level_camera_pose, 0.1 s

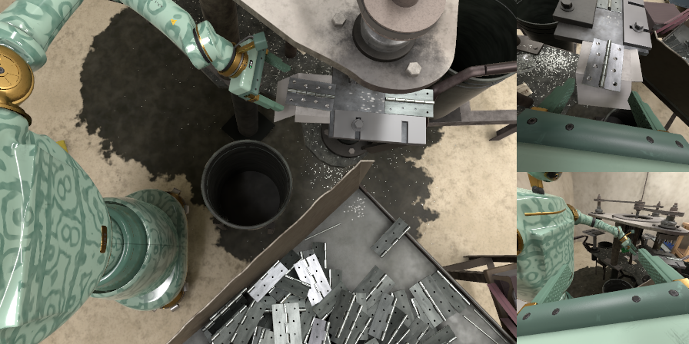R -149 556 -229, -13 7 99, 95 -29 15, 110. L 40 803 377, 76 64 -13, -17 0 -99, 88. Camera 1743, -1 98 22, 100 1 0
R463639193487507599595471515110 L510701344576564487483500401088

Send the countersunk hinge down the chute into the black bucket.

L514703344576564487483500401088
